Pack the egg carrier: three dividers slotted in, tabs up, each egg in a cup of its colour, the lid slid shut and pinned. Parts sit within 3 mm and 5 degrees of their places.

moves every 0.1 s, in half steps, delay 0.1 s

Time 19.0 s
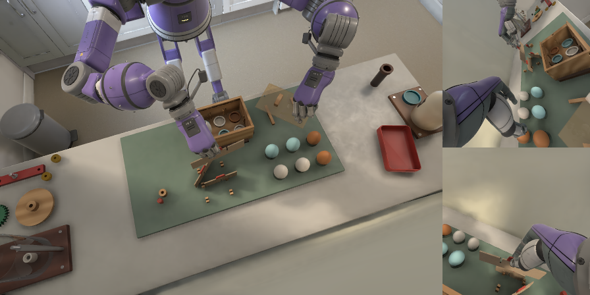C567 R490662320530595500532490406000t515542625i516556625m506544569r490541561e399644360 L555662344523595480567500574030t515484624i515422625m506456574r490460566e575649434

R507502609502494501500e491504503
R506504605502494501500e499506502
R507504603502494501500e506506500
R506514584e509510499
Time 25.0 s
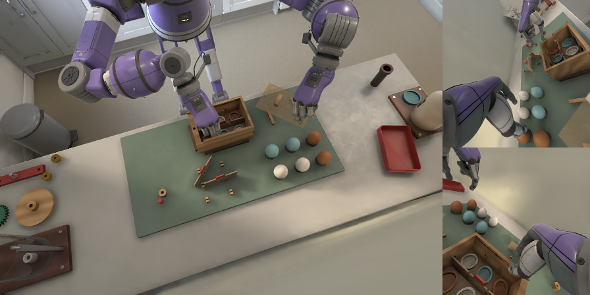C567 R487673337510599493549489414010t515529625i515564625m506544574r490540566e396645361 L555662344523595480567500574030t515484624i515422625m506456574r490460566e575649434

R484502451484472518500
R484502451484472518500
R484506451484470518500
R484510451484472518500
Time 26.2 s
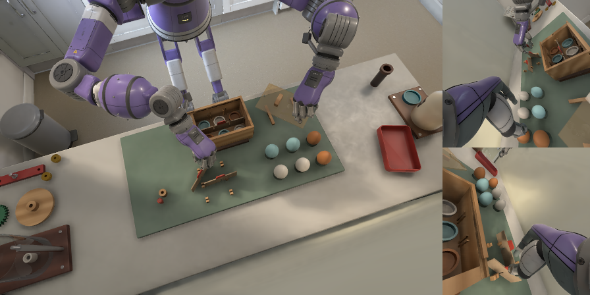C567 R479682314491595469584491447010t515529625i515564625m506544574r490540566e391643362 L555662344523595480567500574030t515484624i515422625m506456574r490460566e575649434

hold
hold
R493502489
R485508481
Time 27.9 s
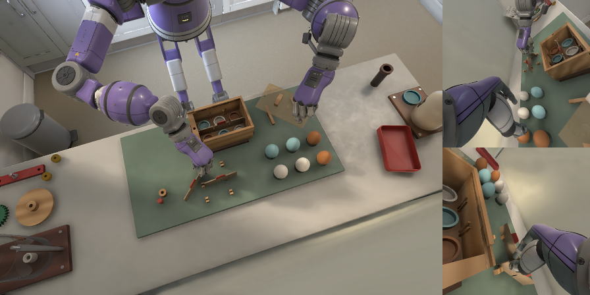C567 R477690311490595469584491447000t515536625i516557626m506544574r490540566e390646363 L555662344523595480567500574030t515484624i515422625m506456574r490460566e575649434

Rt500505500i501494500
Rt500503499
R500498500t501506498i501493498m500499498r500500498
R500486500m500500497r500500497
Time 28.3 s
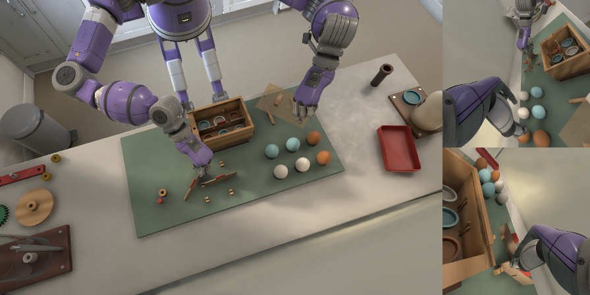C567 R477690311490595469584491447000t515540625i517552626m506544574r490540566e390646363 L555662344523595480567500574030t515484624i515422625m506456574r490460566e575649434

R500472500m500500497r500500497
R500456500m500500497r500501497
R500444500m500500497
R499428502e500460494
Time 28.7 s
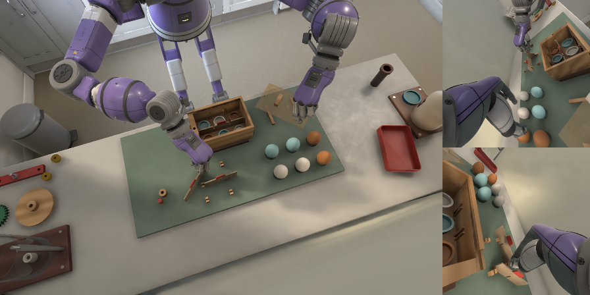C567 R477683311491595469584491447000t515540625i517551626m506544570r490541562e390644363 L555662344523595480567500574030t515484624i515422625m506456574r490460566e575649434

R503416505500498500500
R511416525500492500500t500505498i501496499
R523436547500486500500
R534460570500480500500
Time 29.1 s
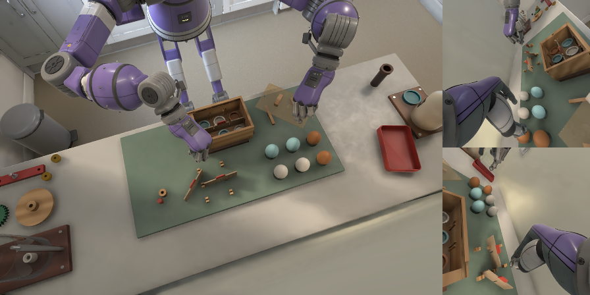C567 R478666315492595468586491450000t515540624i517551626m506544568r490541561e390636361 L555662344523595480567500574030t515484624i515422625m506456574r490460566e575649434

R541486587502474501500i500497499
R544498592502472501500
R545500594500472500500e518496495
R545500594500472500500e521494494
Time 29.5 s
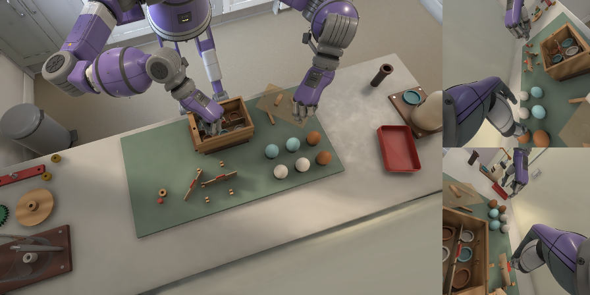C567 R487663333498595468594491467000t515540624i517551625m506544568r490541561e392634361 L555662344523595480567500574030t515484624i515422625m506456574r490460566e575649434

R545500594500472500500
R543504588502472501500t501504498i501498499
R538506577502476501500
R525516552503484499500
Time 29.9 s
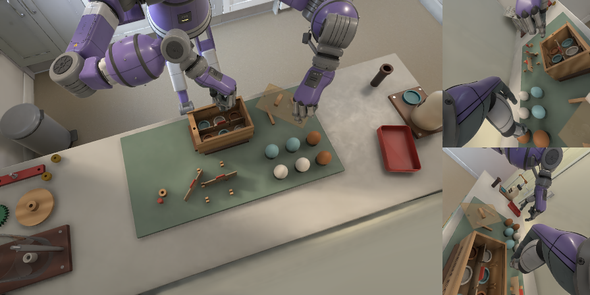C567 R497663352504595468599491487000t515539624i517550625m506544568r490541561e398634359 L555662344523595480567500574030t515484624i515422625m506456574r490460566e575649434

R511524525501492498500t500505499m500500501
R502520507
hold
Rt500504498i500501500r500500501
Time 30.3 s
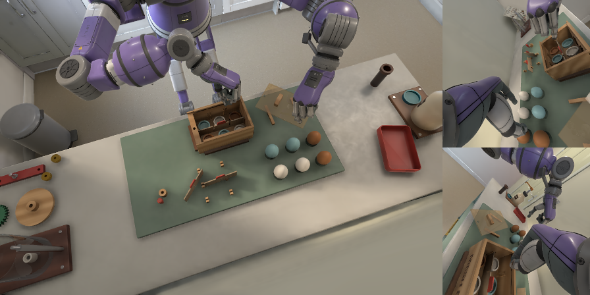C567 R499667357507595468599491492000t515538625i518549625m506544569r490541561e400637359 L555662344523595480567500574030t515484624i515422625m506456574r490460566e575649434

Ri500502500m500500501
Rm500500502r500500502
Rt500506498i500500499m500500501r500500501
Rm500500499r500500499
hold
R499500497t500505499i500501500
R492504485500504500500t500501499i500505501m500500501r500500501
R485508468500508500500t500493500i499513502m500500503r500499503
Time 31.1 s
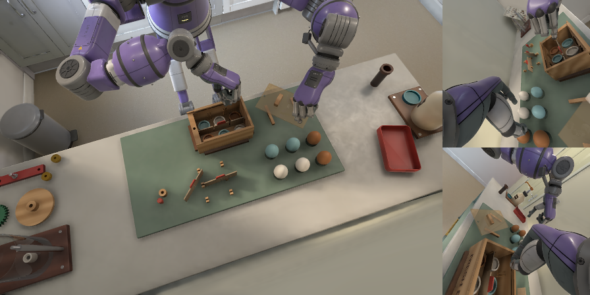C567 R499667357506595468599491492000t515538624i518549625m506544569r490541561e400637359 L555662344523595480567500574030t515484624i515422625m506456574r490460566e575649434

R472512443500514500500t500488500i499518502m500500505r500499504
R460516422500520500500i497518501
R454520407500524500500t500494500r500500502e463502509
R453522405500524500500t500499500i499502498
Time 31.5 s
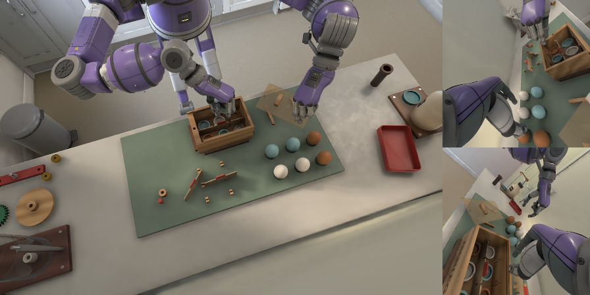C567 R493669346503595468598491482011t514528624i516564627m506544574r490540565e395638360 L555662344523595480567500574030t515484624i515422625m506456574r490460566e575649434

R453520405500524500500
R450520402500526500500t500501500
R452516402500526500500
R453516405498526499500t500501500
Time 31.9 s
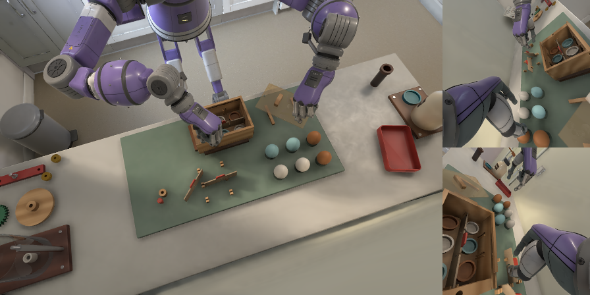C567 R483674325497595468593491464013t515527624i516566625m506544574r490540566e389639362 L555662344523595480567500574030t515484624i515422625m506456574r490460566e575649434

R456520410497524501500
R461528420499520502500e502502501
R475532448500512500500t500501500
R490532480498506499500
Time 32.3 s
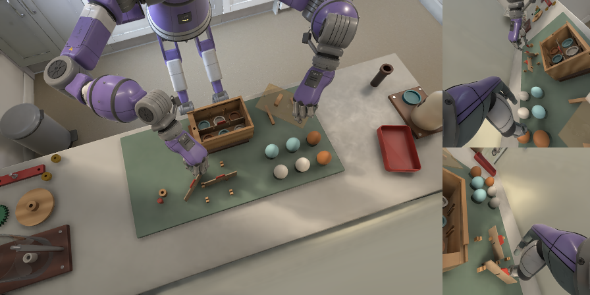C567 R473678306491595470585491449012t515528624i516566625m506544574r490540566e388640362 L555662344523595480567500574030t515484624i515422625m506456574r490460566e575649434

R499522497
hold
R502500501
hold
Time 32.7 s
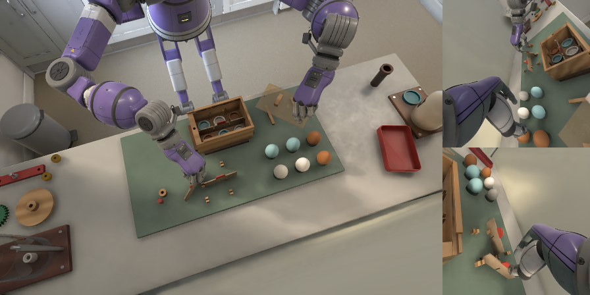C567 R472683303491595469584491446011t515529624i516566625m506544574r490540566e388642363 L555662344523595480567500574030t515484624i515422625m506456574r490460566e575649434

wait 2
R500508500
R500518500
R500524500
R500526500
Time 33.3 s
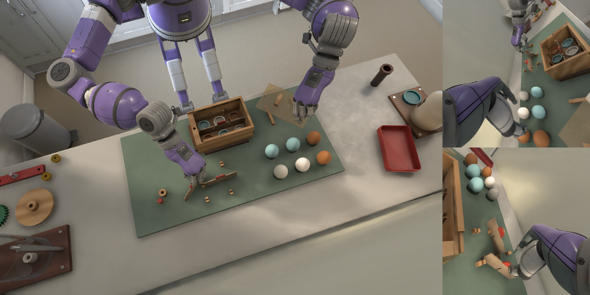C567 R472685303491595469584491446011t515529624i516566625m506544574r490540566e389643363 L555662344523595480567500574030t515484624i515422625m506456574r490460566e575649434

R500524500
R500518500
R500512500
hold
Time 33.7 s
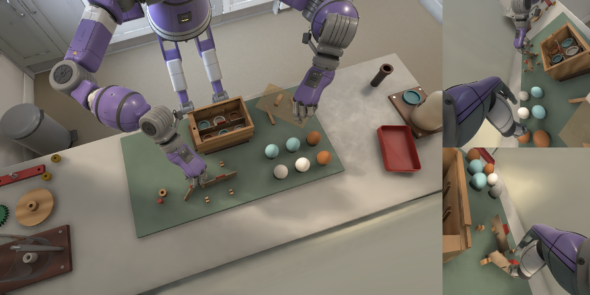C567 R472690303491595469584491446011t515529624i516566625m506544574r490540566e389645363 L555662344523595480567500574030t515484624i515422625m506456574r490460566e575649434

hold
Rt500501501
Rt501503501i500498501
Rt501504500
Rt500506500i500497500
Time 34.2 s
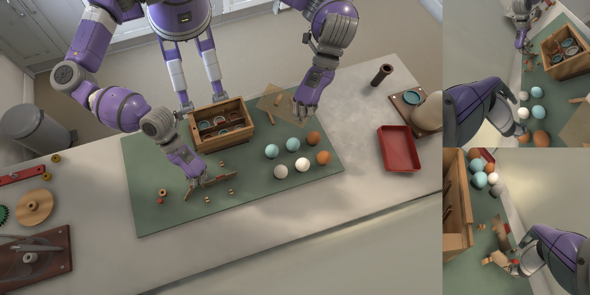C567 R472690303491595469584491446009t515531625i516566626m506544574r490540566e389646363 L555662344523595480567500574030t515484624i515422625m506456574r490460566e575649434

Rt500505500i500494500
Rt499504500
Rt500505500i501495500
Rt500505500i501494500
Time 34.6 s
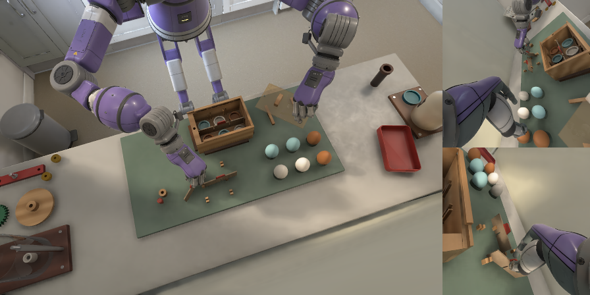C567 R472690303491595469584491446000t515536625i516560626m506544574r490540566e389646363 L555662344523595480567500574030t515484624i515422625m506456574r490460566e575649434

Rt500505500i501494500
Ri500494499
R500498500t501506498i501494497m500500499r500500499
R500484500i501495498m500500497r500500497
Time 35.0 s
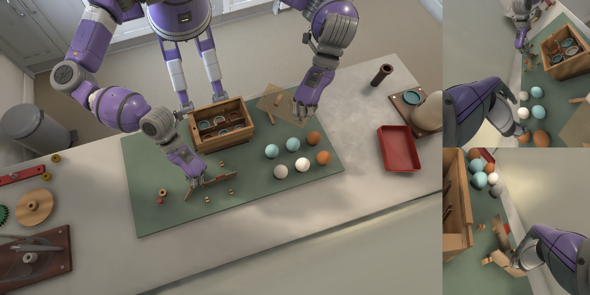C567 R472690303491595469584491446000t515540625i516555626m506544574r490540566e389646363 L555662344523595480567500574030t515484624i515422625m506456574r490460566e575649434

R500466500t501507498i501495498
R500448500i501493498m500500497r500500497
R499434502m500500497r500501498
R501416503e500456494
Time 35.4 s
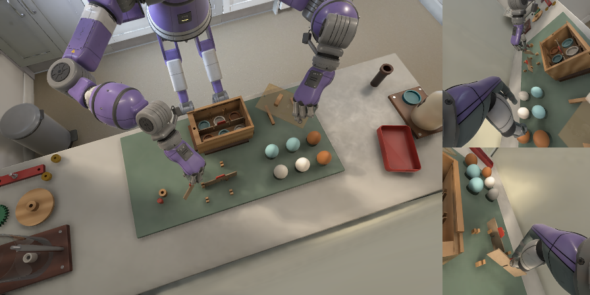C567 R472682303491595469584491447000t515541625i517555626m506544571r490540563e389643363 L555662344523595480567500574030t515484624i515422625m506456574r490460566e575649434

R505410510500496500500
R519422540500490500500
R534448570502482501500
R544474590502476501500
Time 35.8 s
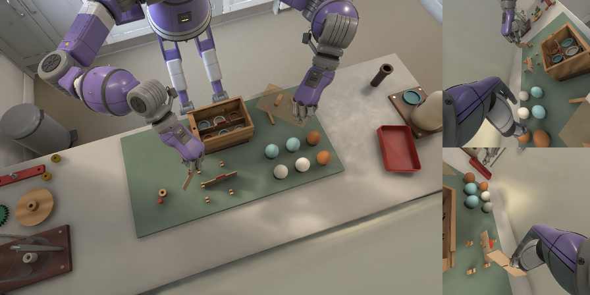C567 R474665309492595468587491451000t515541625i517555626m507544569r490541562e389635362 L555662344523595480567500574030t515484624i515422625m506456574r490460566e575649434

R550492598500474500500
R552500601500474500500e512498495
R552500601500474500500e519496494
R550500600500474500500e523498493
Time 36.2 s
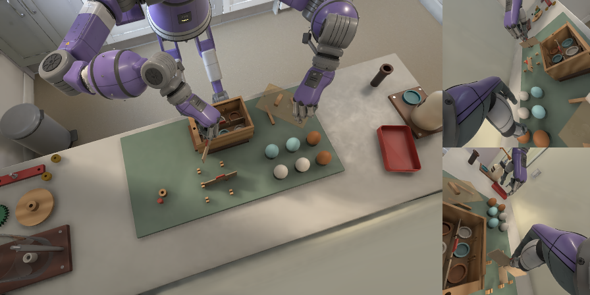C567 R485663330498594467594491468000t515541625i517555626m507544569r490541562e390634361 L555662344523595480567500574030t515484624i515422625m506456574r490460566e575649434

R550500600502474501500
R548502598502474501500
R544504590500476500500
R531516560500484500500
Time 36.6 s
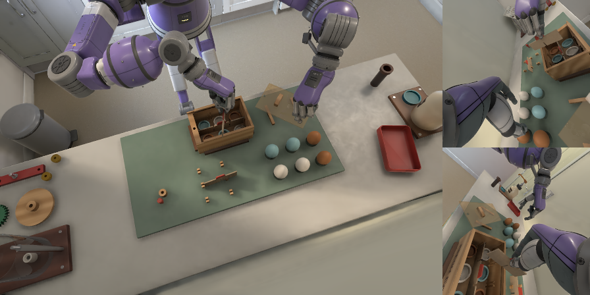C567 R496663351504594468599491487000t515541625i517555626m507544569r490541562e396634359 L555662344523595480567500574030t515484624i515422625m506456574r490460566e575649434

R514526528
R505520510503498499500
R501508503
hold
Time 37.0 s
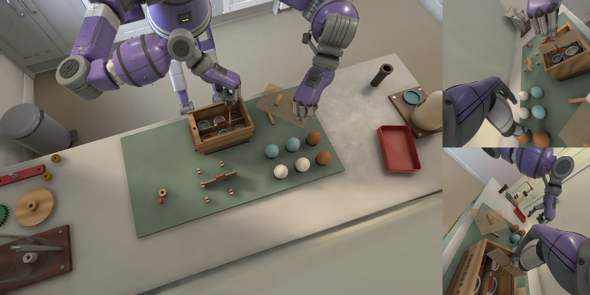C567 R499667357506595468599491492000t515541625i517555626m507544569r490541562e400636359 L555662344523595480567500574030t515484624i515422625m506456574r490460566e575649434

hold
hold
R496514499498500499500
R496528501494500498500
R496532501496492499500
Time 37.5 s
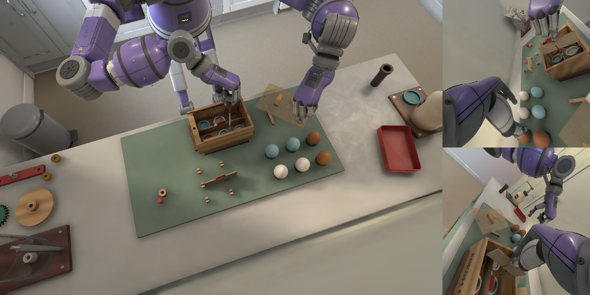C567 R499669357507594467599490492000t515541625i517555626m507544569r490541562e400637359 L555662344523595480567500574030t515484624i515422625m506456574r490460566e575649434

R496526499498484499500
R496520499499476502500
R496512499499470502500e480494504
R496506499500470500500
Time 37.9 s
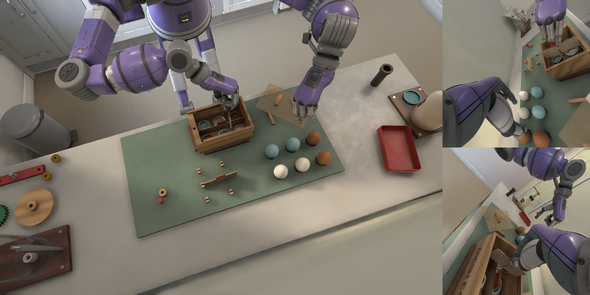C567 R498674357511594467599491506000t515541625i517555626m507544569r490541562e397641360 L555662344523595480567500574030t515484624i515422625m506456574r490460566e575649434

R496506499501472498500
R496516499501480498500
R499522497500492500500
R500524500
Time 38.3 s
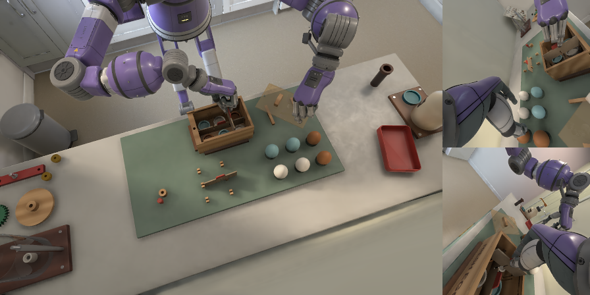C567 R498676357517594469597490523000t515541625i517555626m507544569r490541562e393640361 L555662344523595480567500574030t515484624i515422625m506456574r490460566e575649434

R502522501
R500524500
R500524500
R499516497
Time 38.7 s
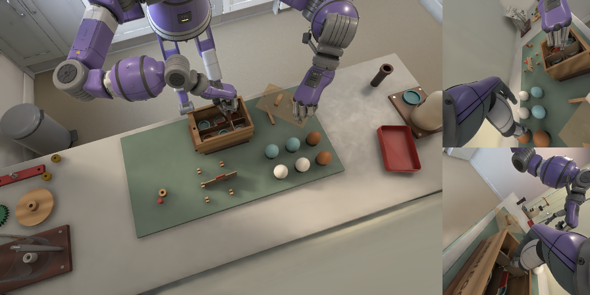C567 R498681357517594469597490523000t515541625i517555626m507544569r490541562e393643361 L555662344523595480567500574030t515484624i515422625m506456574r490460566e575649434

hold
hold
R500502500
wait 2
R500506500t501508497i501492498r500500499
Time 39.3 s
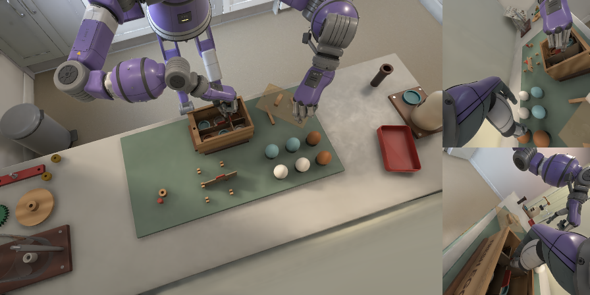C567 R498683357517594469597490523000t515541625i517555626m507544569r490541562e393644362 L555662344523595480567500574030t515484624i515422625m506456574r490460566e575649434

R500510500t501514495i502486496m500500499
R501514498t502521491i503479491m500500497r500501497
R499518497i504478490
R498520499t503522491m500500497r500501497
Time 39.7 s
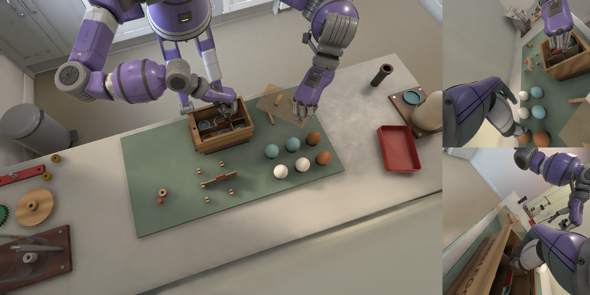C567 R498685357517594469597490523000t515542624i518554626m507544567r490542559e393645362 L555662344523595480567500574030t515484624i515422625m506456574r490460566e575649434

R498520499m500500497r500501497
R501520498
R501516498
R500510500m500501499
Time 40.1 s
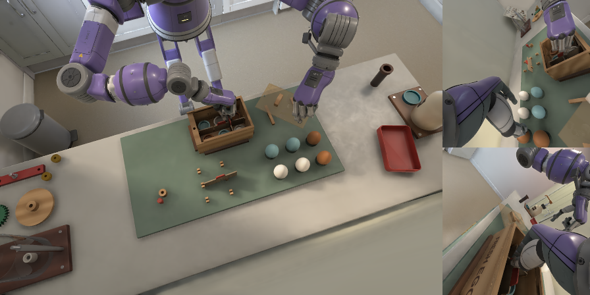C567 R498688357517594469597490523000t514543624i516555626m507544564r490543556e393647363 L555662344523595480567500574030t515484624i515422625m506456574r490460566e575649434

hold
hold
R500506500t503516494i503483494
R500504500t501505498i501494498
Rt500499500i500501500
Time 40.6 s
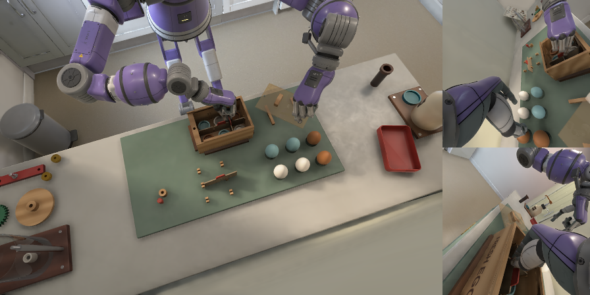C567 R498689357517594469597490523000t514543624i516555626m507545563r490543556e393648363 L555662344523595480567500574030t515484624i515422625m506456574r490460566e575649434

R501502498t500498500
Rt500498500i500501500
R500496500t501498500i500502500
R500486500t500494500i499505499m500500502r500499501
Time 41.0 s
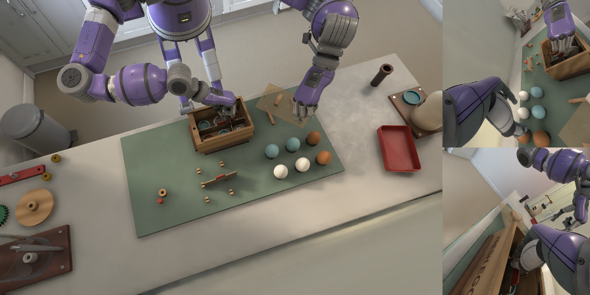C567 R498689357517594469597490523000t514541624i516557626m507545563r490543556e393648363 L555662344523595480567500574030t515484624i515422625m506456574r490460566e575649434

R500472500t501491500i499507499m500501504r500499505
R500452500i500504499m500500505r500499505e502468492
R501434498500502500500i500502500m500497505r500499505e499460491
R501438485500514500500m500497505r500499505e504466493
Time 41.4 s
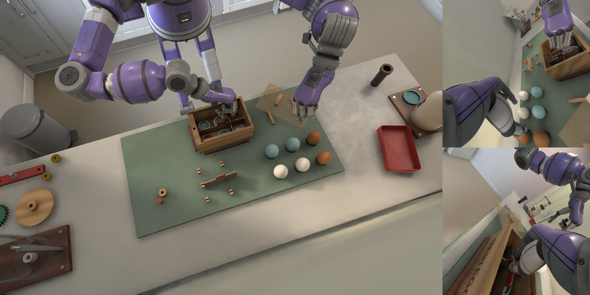C567 R498683357517594469597490523006t515533624i515563625m507545567r490542560e393644362 L555662344523595480567500574030t515484624i515422625m506456574r490460566e575649434

R498456472500526500500t500498500i499502500r500499504e504478495
R500476462500534500500t500498500m500500502r500499503
R499494458501536498500m500500502
R500500456501538498500m499501502
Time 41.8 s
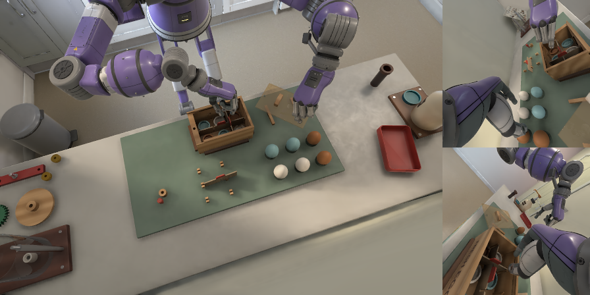C567 R497673351512594467599490507008t515530624i515564625m507543572r490540565e394639360 L555662344523595480567500574030t515484624i515422625m506456574r490460566e575649434

R500502456500538500500
R499502458500538500500
R501504458500538500500
R499504458502538501500
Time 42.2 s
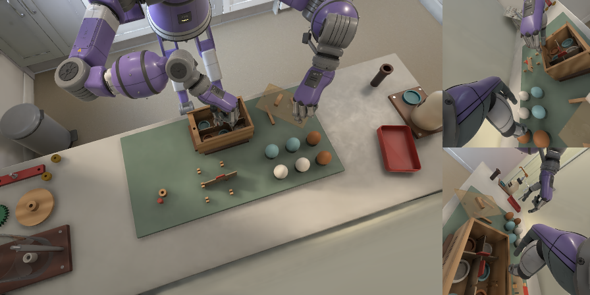C567 R497673342503594466597490479009t515530624i515565625m506543574r490540566e398640360 L555662344523595480567500574030t515484624i515422625m506456574r490460566e575649434

R499502458502536501500
R500502456500538500500e529494495
R499502458500538500500
R499502458500538500500
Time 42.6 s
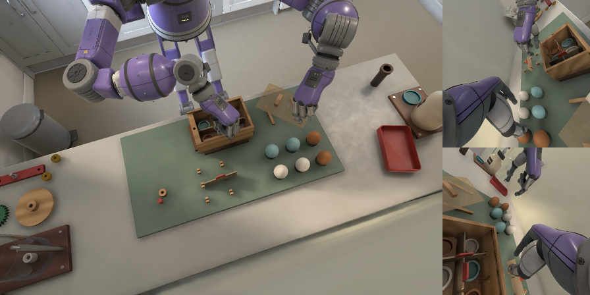C567 R496674333493594468588490453009t515530624i515565625m506543574r490540566e403640359 L555662344523595480567500574030t515484624i515422625m506456574r490460566e575649434

R499504458500536500500
R500504456500536500500
R500506456500536500500
R499506458498536499500
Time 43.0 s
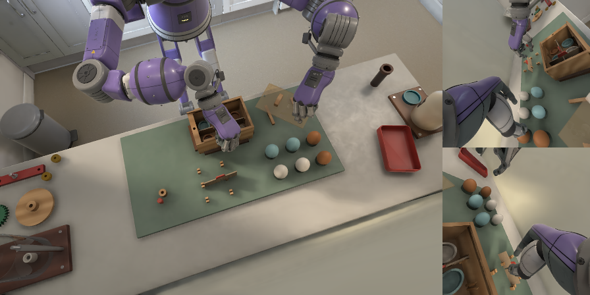C567 R496675323484595472571491430009t515530624i515565625m506543574r490540566e411640358 L555662344523595480567500574030t515484624i515422625m506456574r490460566e575649434

R499506458498538499500
R500504456500538500500
R500506456500536500500e546490502
R499512458500536500500
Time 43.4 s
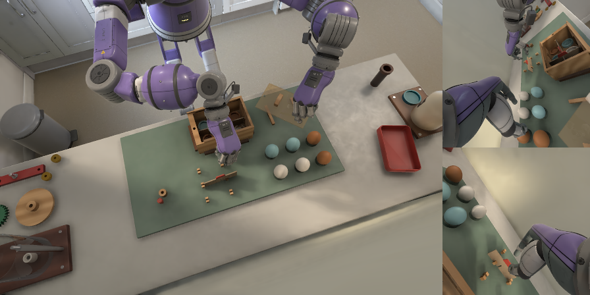C567 R495676314477595477549491413009t515530624i515565625m506543574r490540566e419640358 L555662344523595480567500574030t515484624i515422625m506456574r490460566e575649434

R499522464500532500500
R499530477500520500500
R499532489
R499522497
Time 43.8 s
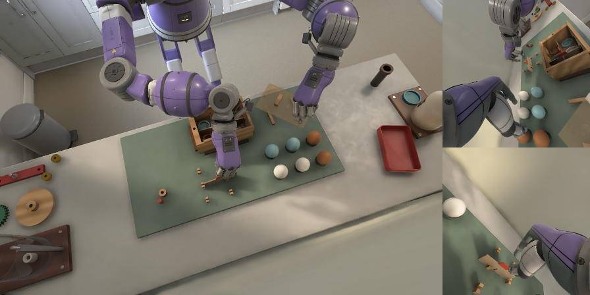C567 R495680307473595483528491404009t515530624i515565625m506543574r490540566e428640359 L555662344523595480567500574030t515484624i515422625m506456574r490460566e575649434

hold
hold
hold
hold
R500510500
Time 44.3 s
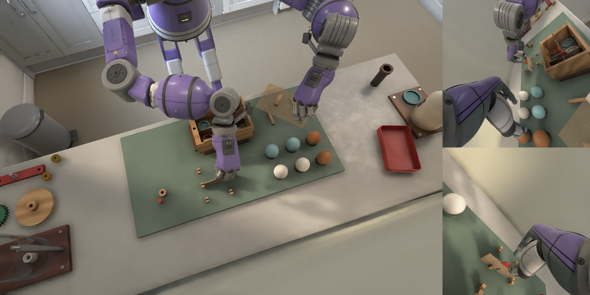C567 R495683307473595483528491404009t515530624i515565625m506543574r490540566e428642360 L555662344523595480567500574030t515484624i515422625m506456574r490460566e575649434

R502518501
R501524503
R499526502
R500524500
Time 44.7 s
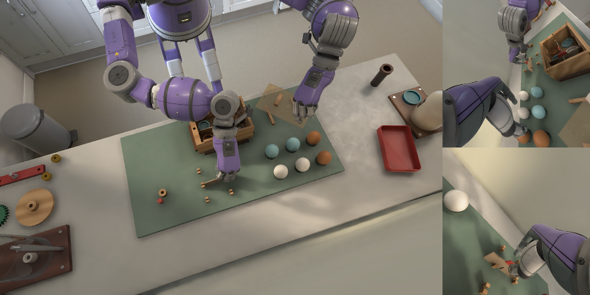C567 R495687307473595483528491404009t515530624i515565625m506543574r490540566e428643360 L555662344523595480567500574030t515484624i515422625m506456574r490460566e575649434

R501518498
R500510500
Ri501499500
hold
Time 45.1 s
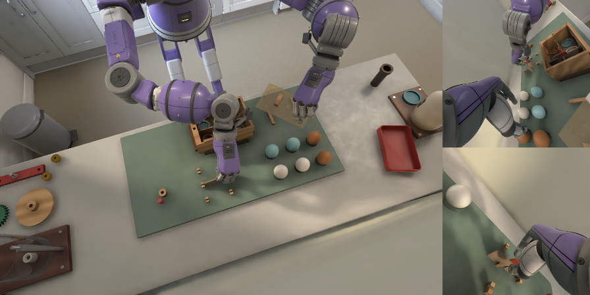C567 R495690307473595483528491404009t515530624i515565625m506543574r490540566e428646360 L555662344523595480567500574030t515484624i515422625m506456574r490460566e575649434

R500500500t500502500i500497500
Rt501504500i500495500
Rt500504500i500495500
Rt500504500i500495500
Rt500504500i500495500
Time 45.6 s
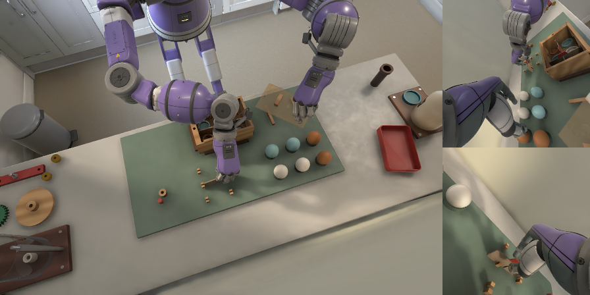C567 R495690307473595483528491404004t515533624i516560626m506543574r490540566e428646360 L555662344523595480567500574030t515484624i515422625m506456574r490460566e575649434

Rt500504500i500495500
Rt500504500i501494500
Rt500504500i501495499
R500498500t500504500i501496499
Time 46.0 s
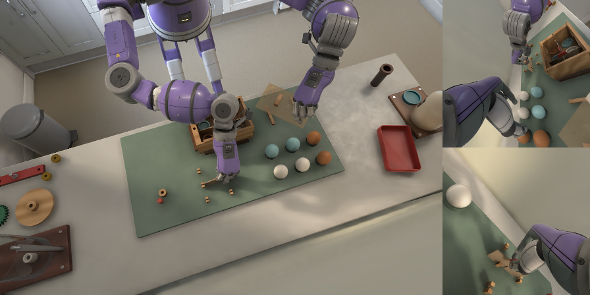C567 R495690307473595483528491404000t515538624i516555626m506543574r490540566e428646360 L555662344523595480567500574030t515484624i515422625m506456574r490460566e575649434

R500484500t500502499i500496499
R500468500t500504498i500494498m500500498r500501498
R500448500t500505498i501493498m501500497r500500497e500468494
R500432500m501500497r500500497
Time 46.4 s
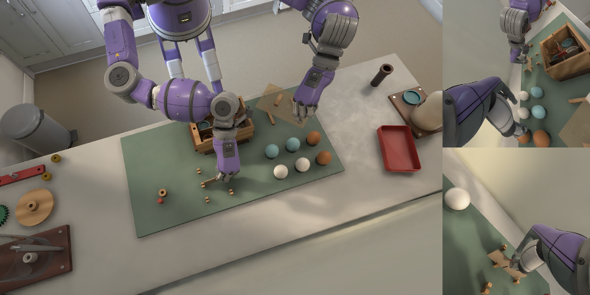C567 R495687307473595483528491404000t515538624i516553626m506544573r490540565e428644360 L555662344523595480567500574030t515484624i515422625m506456574r490460566e575649434

R499414502t501505499m500500497r500500497
R499406508500496500500
R496426524500482500500
R492450539500470500500
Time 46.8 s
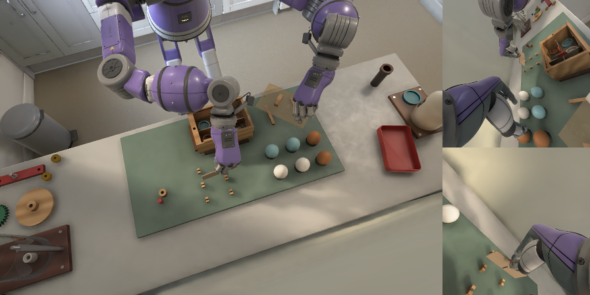C567 R495670308473595483529491405000t515538624i516552626m506544570r490541561e428635359 L555662344523595480567500574030t515484624i515422625m506456574r490460566e575649434

R487478548500464500500e441492494
R487492553500462500500
R488500555502460501500
R488502555502460501500
